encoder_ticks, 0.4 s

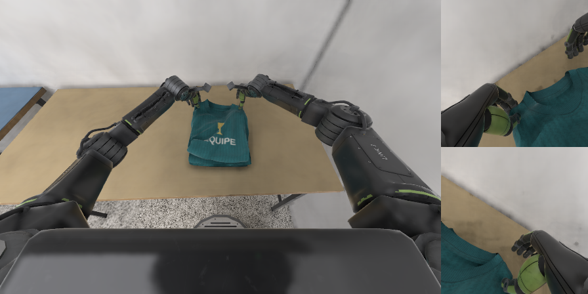R joints 73 19 -85 56 49 -43 52, 701 -98 110, 11 13 -99, 99 4 11, 55, tips 15 12 124, 21 82 126, 4 82 125, -13 82 122, -28 85 109. L joints 57 22 -56 73 33 -62 46, 656 111 124, 7 -14 -99, -100 0 -7, 0, tips 17 -46 122, 22 -60 126, 4 -56 124, -12 -52 122, -28 -54 109. Torso joints 473. Base. Head 0 57. Camera 95 0 628, 54 0 -84, 0 -100 0
2879,2265,1080,2691,2609,1558,2634,55,15,12,124,21,82,126,4,82,125,-13,82,122,-28,85,109,2698,2300,1414,2884,2419,1337,2569,0,17,-46,122,22,-60,126,4,-56,124,-12,-52,122,-28,-54,109,473,0,0,2048,2048,2701

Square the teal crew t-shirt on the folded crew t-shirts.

2906,2301,1066,2768,2601,1534,2670,58,15,10,124,21,83,126,4,83,125,-13,83,122,-28,86,109,2698,2301,1414,2885,2419,1337,2569,0,18,-63,114,20,-43,120,5,-53,123,-12,-52,122,-28,-54,109,473,0,0,2048,2048,2701
